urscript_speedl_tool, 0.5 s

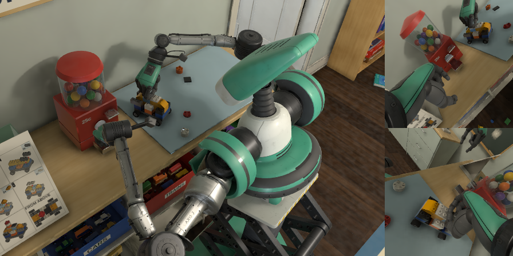R -95 1041 1151, -1 100 0, -45 0 -90, 0, tips 17 40 102, 20 52 103, 7 44 65, -10 41 58, -21 40 53. L -180 962 815, 0 100 1, 45 0 -89, 29, tips 15 -17 124, 15 -77 125, 6 -44 74, -10 -41 66, -22 -39 60. Base. Camera 1140, 5 72 69, 100 -6 0

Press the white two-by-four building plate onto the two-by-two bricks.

speedl(in_tool([0.003, -0.036, -0.062, 0.00, 0.00, 0.13]), a=5) # right
rq_move(255) # right
set_thumb([-0.001, -0.010, 0.006]) # right
set_index([-0.002, 0.013, 0.006]) # right
set_middle([0.000, 0.001, -0.003]) # right
set_ring([-0.001, 0.002, -0.002]) # right
set_little([-0.001, 0.002, -0.002]) # right
speedl(in_tool([0.000, 0.000, 0.000, 0.00, 0.00, 0.00]), a=5) # left
rq_move(177) # left
set_thumb([0.000, 0.000, 0.000]) # left
set_index([0.000, 0.000, 0.000]) # left
set_middle([0.000, 0.000, 0.000]) # left
set_ring([0.000, 0.000, 0.000]) # left
set_little([0.000, 0.000, 0.000]) # left
set_base([0.000, 0.000, 0.000])
